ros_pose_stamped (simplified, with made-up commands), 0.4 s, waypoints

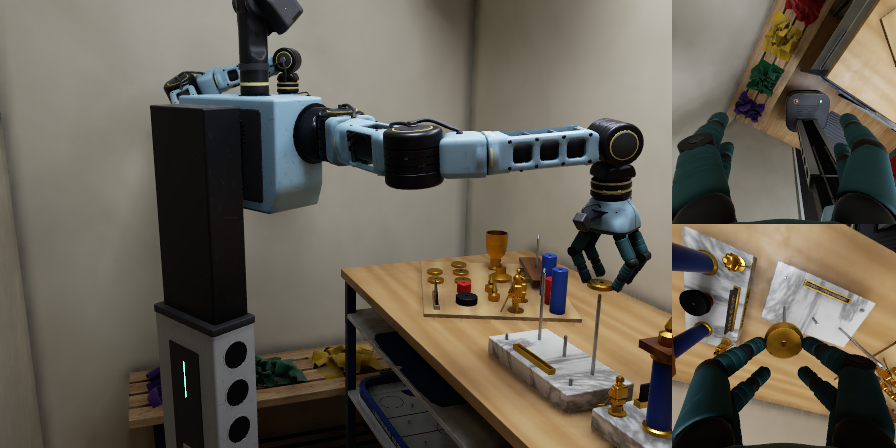R 187 -715 207, 10 -2 -99, 15 99 0, 36, tips 19 -26 131, 19 26 131, -19 23 131, -19 -23 131. L 369 240 343, 0 0 -100, 0 -100 0, 112, tips 19 66 131, 19 -66 131, -19 -66 131, -19 66 131. Base. Camera -836 -1069 534, 71 67 -23, 68 -73 -1
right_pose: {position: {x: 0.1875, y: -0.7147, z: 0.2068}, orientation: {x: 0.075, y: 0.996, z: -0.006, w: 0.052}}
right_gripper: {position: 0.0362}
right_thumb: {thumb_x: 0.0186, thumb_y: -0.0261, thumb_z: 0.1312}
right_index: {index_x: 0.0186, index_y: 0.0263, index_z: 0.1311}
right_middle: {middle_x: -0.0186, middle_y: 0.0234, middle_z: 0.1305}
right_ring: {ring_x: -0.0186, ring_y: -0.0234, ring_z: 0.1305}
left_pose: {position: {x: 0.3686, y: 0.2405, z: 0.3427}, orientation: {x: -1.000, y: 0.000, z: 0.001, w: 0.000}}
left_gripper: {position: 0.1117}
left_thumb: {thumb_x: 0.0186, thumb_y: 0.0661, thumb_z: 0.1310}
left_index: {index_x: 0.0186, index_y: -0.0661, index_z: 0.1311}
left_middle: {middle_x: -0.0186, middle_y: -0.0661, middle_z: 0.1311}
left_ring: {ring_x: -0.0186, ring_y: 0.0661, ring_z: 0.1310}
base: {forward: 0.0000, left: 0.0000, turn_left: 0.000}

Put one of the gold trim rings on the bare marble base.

right_pose: {position: {x: 0.1870, y: -0.7140, z: 0.1934}, orientation: {x: 0.075, y: 0.996, z: -0.003, w: 0.055}}
right_gripper: {position: 0.0207}
right_thumb: {thumb_x: 0.0186, thumb_y: -0.0241, thumb_z: 0.1307}
right_index: {index_x: 0.0186, index_y: 0.0230, index_z: 0.1307}
right_middle: {middle_x: -0.0186, middle_y: 0.0234, middle_z: 0.1304}
left_pose: {position: {x: 0.3686, y: 0.2404, z: 0.3427}, orientation: {x: -1.000, y: -0.001, z: 0.001, w: 0.000}}
base: {forward: 0.0000, left: -0.0001, turn_left: 0.000}
